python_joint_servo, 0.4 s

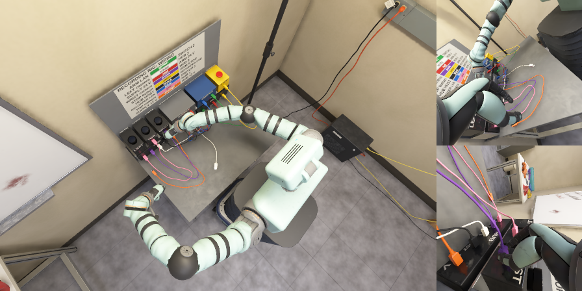R joints 91 12 -79 47 92 -37 -31, 648 124 143, 58 -4 -82, 8 100 0, 3, tips 16 28 104, 13 51 105, 6 37 53. L joints -26 137 6 97 -19 65 65, 412 370 239, 0 0 -100, -26 97 0, 12, tips 13 -22 104, 13 -57 105, 5 -36 62. Torso joints 265. Base. Camera 161 348 1304, 19 -29 -94, -74 -67 6
right.servo_j([1.582, 0.204, -1.383, 0.820, 1.604, -0.642, -0.547])
right.gripper.move(0.003)
right.move_thumb(0.016, 0.028, 0.104)
right.move_index(0.013, 0.051, 0.105)
right.move_middle(0.006, 0.037, 0.053)
left.servo_j([-0.454, 2.384, 0.112, 1.692, -0.340, 1.131, 1.130])
left.gripper.move(0.012)
left.move_thumb(0.013, -0.022, 0.104)
left.move_index(0.013, -0.057, 0.105)
left.move_middle(0.005, -0.036, 0.062)
torso.move(0.265)
base.move(0.000, 0.000, 0.000)

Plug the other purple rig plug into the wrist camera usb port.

right.servo_j([1.574, 0.183, -1.361, 0.760, 1.634, -0.647, -0.610])
right.gripper.move(0.000)
right.move_thumb(0.017, 0.061, 0.086)
right.move_index(0.021, 0.017, 0.084)
right.move_middle(0.006, 0.037, 0.052)
left.servo_j([-0.470, 2.391, 0.123, 1.683, -0.334, 1.133, 1.128])
